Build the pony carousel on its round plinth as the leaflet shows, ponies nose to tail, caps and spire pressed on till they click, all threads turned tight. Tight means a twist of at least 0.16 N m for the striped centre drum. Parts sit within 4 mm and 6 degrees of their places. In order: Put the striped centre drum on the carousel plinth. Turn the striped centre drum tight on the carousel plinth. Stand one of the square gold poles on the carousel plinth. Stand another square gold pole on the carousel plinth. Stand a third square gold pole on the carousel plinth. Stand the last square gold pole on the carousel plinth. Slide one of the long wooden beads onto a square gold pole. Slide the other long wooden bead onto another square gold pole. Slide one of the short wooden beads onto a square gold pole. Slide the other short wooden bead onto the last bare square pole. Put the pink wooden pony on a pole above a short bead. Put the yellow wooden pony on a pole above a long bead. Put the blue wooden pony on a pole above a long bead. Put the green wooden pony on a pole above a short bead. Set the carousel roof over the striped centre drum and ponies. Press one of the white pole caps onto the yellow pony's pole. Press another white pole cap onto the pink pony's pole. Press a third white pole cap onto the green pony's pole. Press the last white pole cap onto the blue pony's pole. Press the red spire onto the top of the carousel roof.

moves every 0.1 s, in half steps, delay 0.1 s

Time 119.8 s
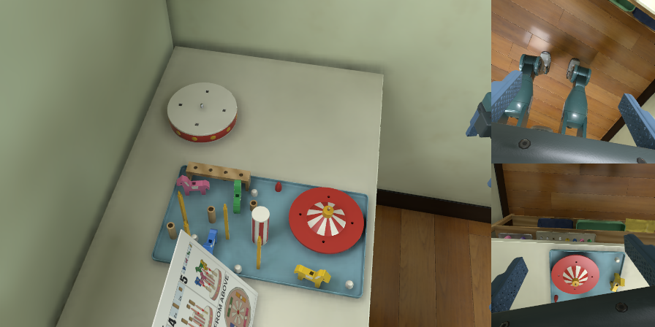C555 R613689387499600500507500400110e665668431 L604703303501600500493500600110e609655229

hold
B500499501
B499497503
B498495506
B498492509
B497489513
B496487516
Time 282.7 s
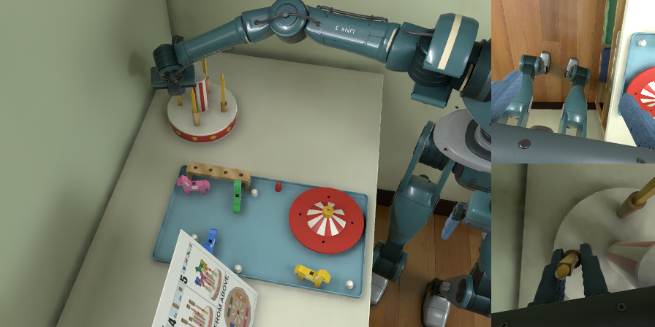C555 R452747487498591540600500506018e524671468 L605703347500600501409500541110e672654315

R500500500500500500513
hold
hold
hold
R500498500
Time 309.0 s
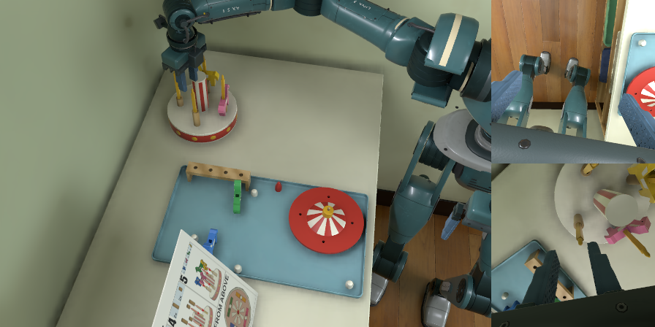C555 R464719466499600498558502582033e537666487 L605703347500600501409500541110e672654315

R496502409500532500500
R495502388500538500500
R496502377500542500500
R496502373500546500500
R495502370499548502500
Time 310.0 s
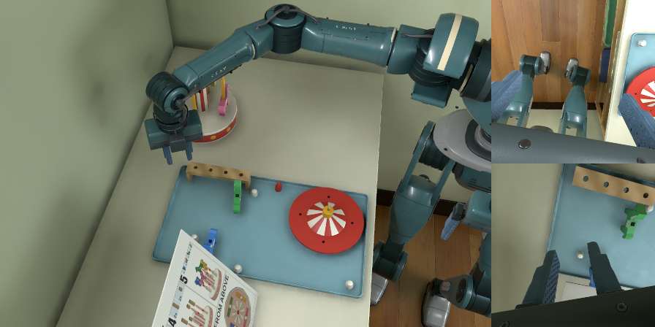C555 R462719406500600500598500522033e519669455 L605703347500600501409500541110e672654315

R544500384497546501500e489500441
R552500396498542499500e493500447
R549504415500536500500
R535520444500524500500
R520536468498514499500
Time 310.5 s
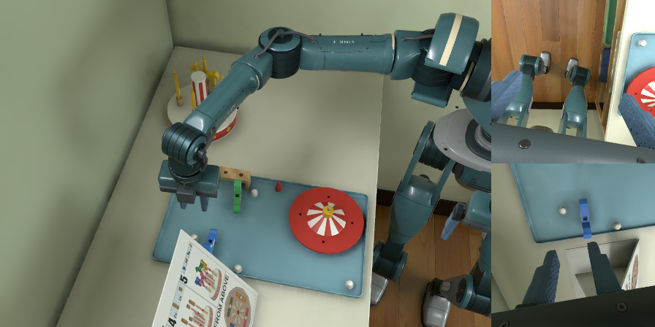C555 R474719377500600500598500482033e516669439 L605703347500600501409500541110e672654315

R509548487498506499500
R503552499
R501556503
R499554502
R500548500
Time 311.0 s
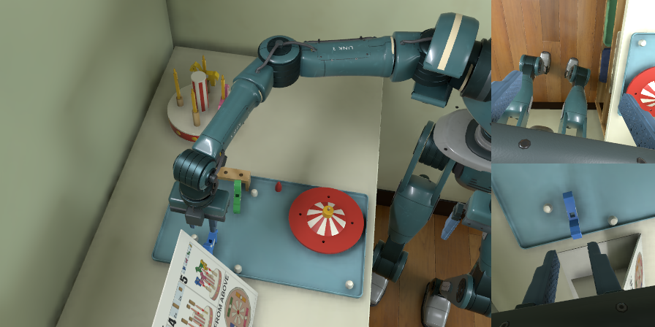C555 R476731373500600500597500476033e516672437 L605703347500600501409500541110e672654315

R500538500
R500522500
hold
R500500500
hold
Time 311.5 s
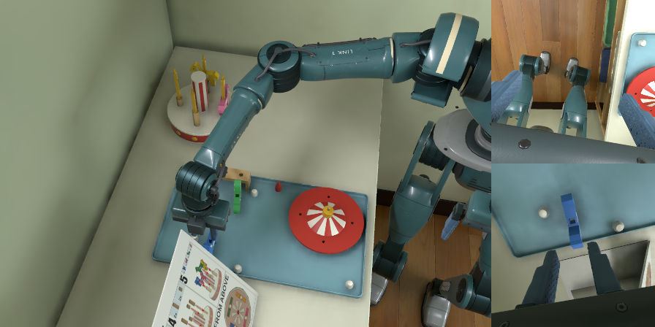C555 R476739373500600500597500476033e517674436 L605703347500600501409500541110e672654315

R500504500
R501522494500498500500
R504542488
R503554490
R501556498
R501546503
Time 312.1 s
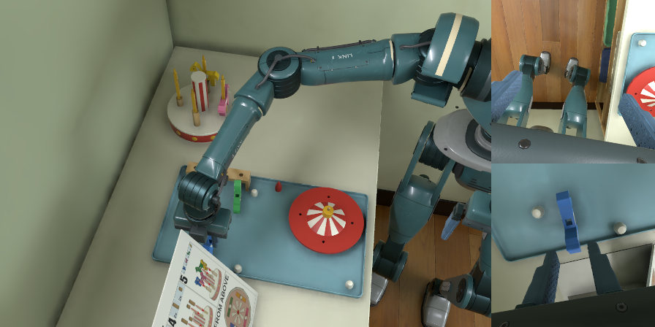C555 R477747371500600500597500477033e517677433 L605703347500600501409500541110e672654315

R499532502
R500516500
hold
hold
R500500500500498500467
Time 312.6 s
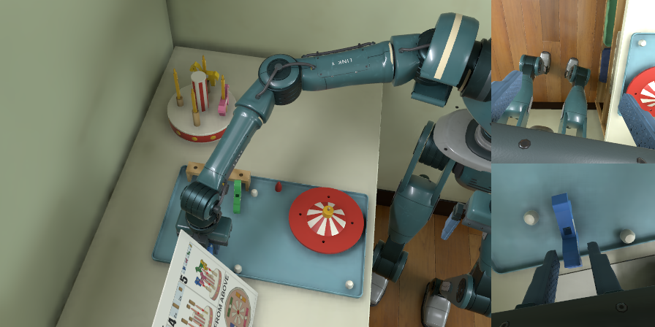C555 R477754371500600500597500476033e517680432 L605703347500600501409500541110e672654315

R500500500
hold
hold
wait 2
R500498500
R500486500
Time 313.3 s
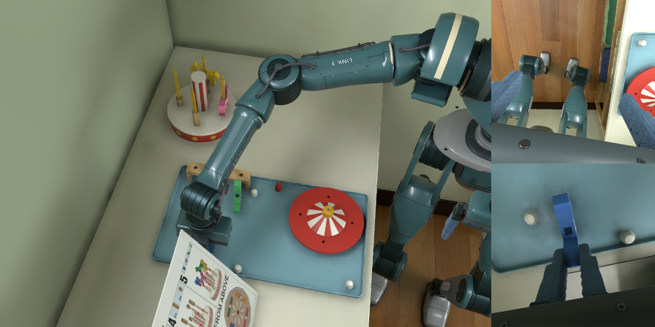C555 R477754371500600500597500477015e517680432 L605703347500600501409500541110e672654315

R500474500
R498460499
R499450497
R501454498
R500466500
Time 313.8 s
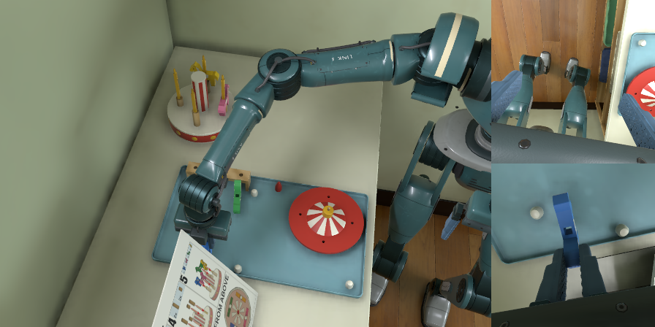C555 R477746371500600500597500478015e517677433 L605703347500600501409500541110e672654315

R500482500
hold
hold
hold
R500478500
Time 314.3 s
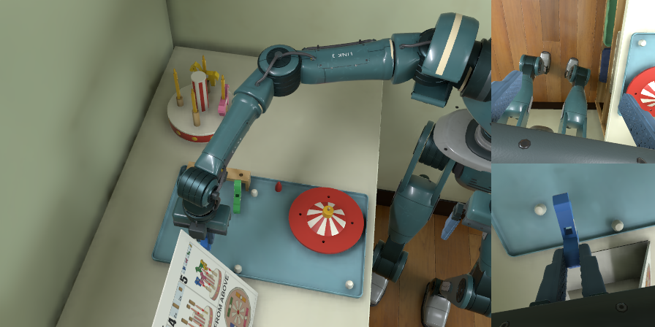C555 R477741371500600500597500478015e517676434 L605703347500600501409500541110e672654315

R500452500500502500500
R500422500
R499406502500498500500
R498414517502490501500
R497434537502482501500
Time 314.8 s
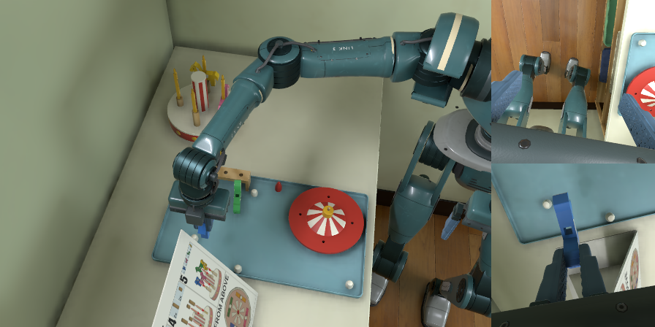C555 R477724372500600500598500478015e516672436 L605703347500600501409500541110e672654315

R495456569501466498500
R494472598501452498500
R493480617500444500500
R493482626500440500500
R492480628503438499500
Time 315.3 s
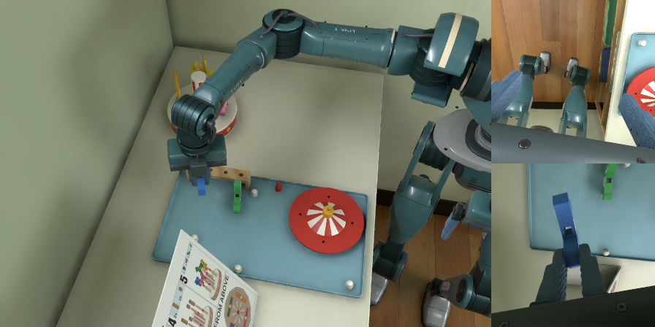C555 R475715396499600499598501518015e519668454 L605703347500600501409500541110e672654315

R492480628503436499500e537496588
R493480626501438498500e539502579
R492480628501438498500e543504575
R492480628500436500500e543502566
R492480628500436500500e542502559
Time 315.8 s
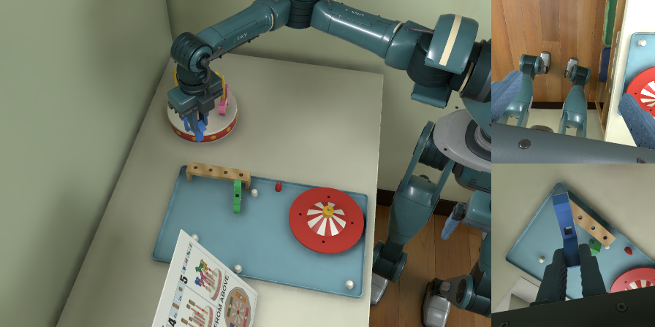C555 R473710430499600499573502569015e529667477 L605703347500600501409500541110e672654315

R492480628502438501500e542502550
R493482622502440501500e536500540
R494484606501446498500
R496490585501458498500
R497508552502474501500
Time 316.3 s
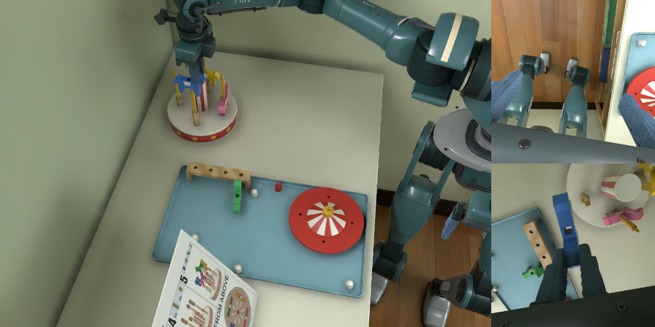C555 R471705461499600497528503596015e539667489 L605703347500600501409500541110e672654315

R497524528502486501500
R499534511500494500500
R501536503
R501524498
hold
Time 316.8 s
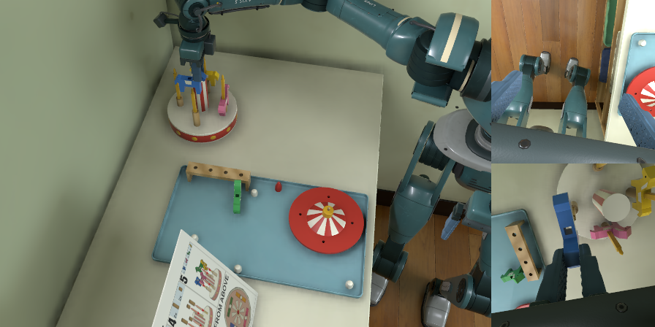C555 R471713467499600498519503598015e542668492 L605703347500600501409500541110e672654315

hold
hold
R500512504500502500500
R503524508501504498500
R504524506e505508503
R502520501502502501500e504512502
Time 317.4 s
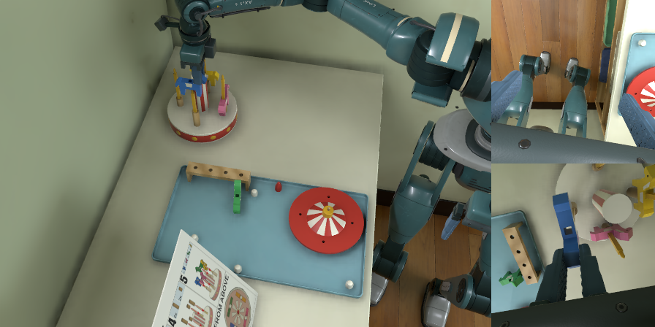C555 R471715467499600498520502598015e542668492 L605703347500600501409500541110e672654315

R500518500
R500518500500500500500
R500518500
R500516500
R500510500
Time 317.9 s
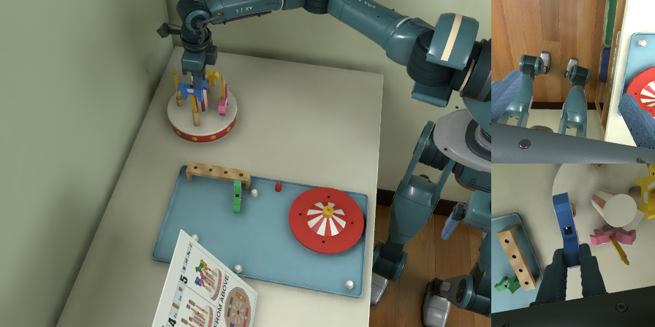C555 R471720467499600498521502598015e543670492 L605703347500600501409500541110e672654315

hold
hold
hold
R500514500
R500532500
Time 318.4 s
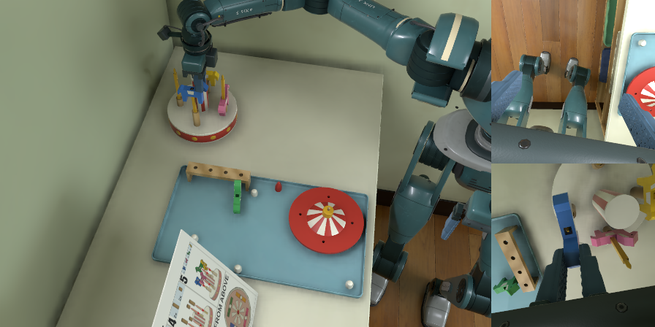C555 R471722467499600498521502598015e543670492 L605703347500600501409500541110e672654315

R500544500
R500546500
R500544500
R500540500
R500532500e503512499
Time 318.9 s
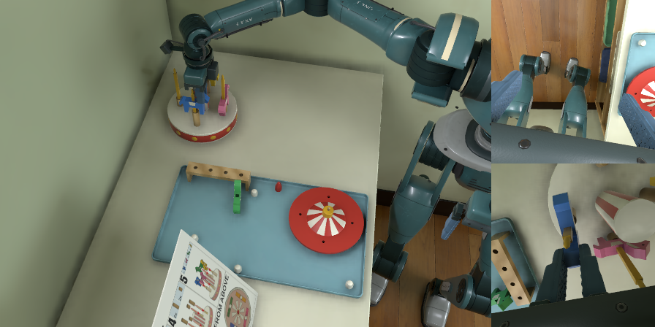C555 R471733467499600498521502598015e542671492 L605703347500600501409500541110e672654315

R500520500
R500510500
hold
hold
hold
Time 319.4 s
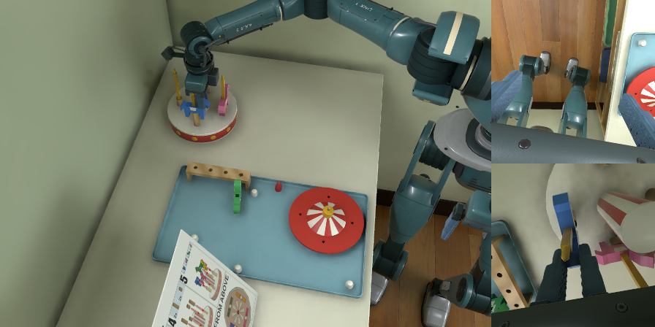C555 R471737467499600498521502598015e542672492 L605703347500600501409500541110e672653315

R500500500500500500513
hold
hold
hold
R500496500
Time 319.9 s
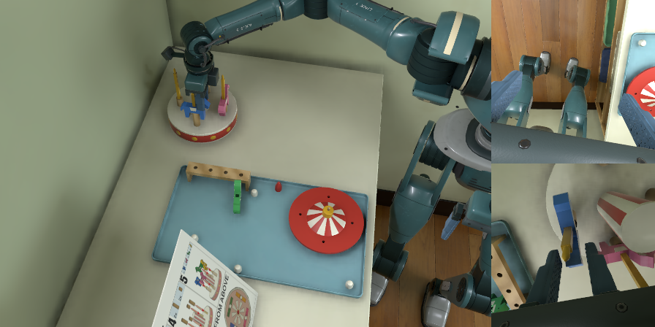C555 R471737467499600498521502598028e542672492 L605703347500600501409500541110e672653315

R500480500
R500460500
R501438498500498500500
R504426493500494500500
R508442479501482503500e504494504
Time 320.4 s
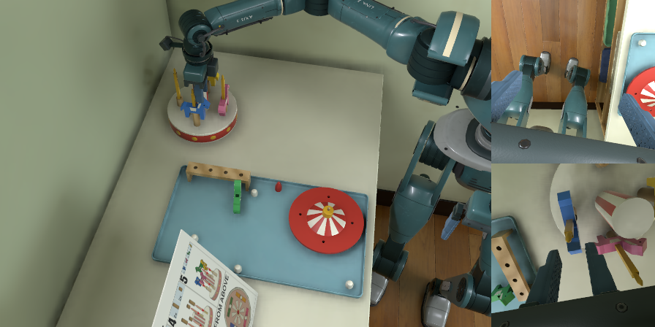C555 R471727467499600498520502598028e543671492 L605703347500600501409500541110e672653315

R513468464500468504500e504502504
R521496444502446505500e510504507
R531518424501430507503e510504507
R536530413498420508500e510506507
R538532410496414509500e504510502
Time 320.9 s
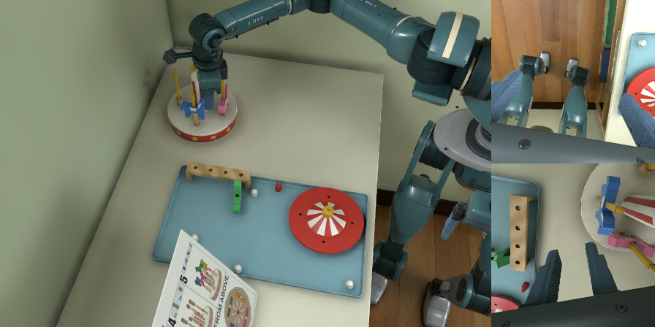C555 R477724453494600497475501597031e544670494 L605703347500600501409500541110e672653315

R540532406493412510500e502510501
R541532404491414509500e494504495
R543532405492414507500e487504489
R542532407491414504500e483508485
R538528414489422504503
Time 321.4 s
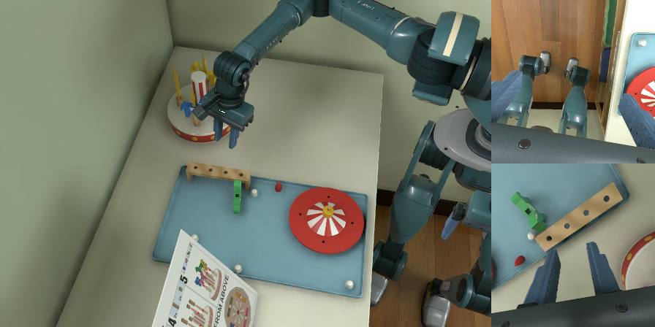C555 R488732428491598485413500549031e543672493 L605703347500600501409500541110e672653315

R534526427490432502500
R525528450493454501500
R515530474496476500500
R506520492498490499500
R501506498
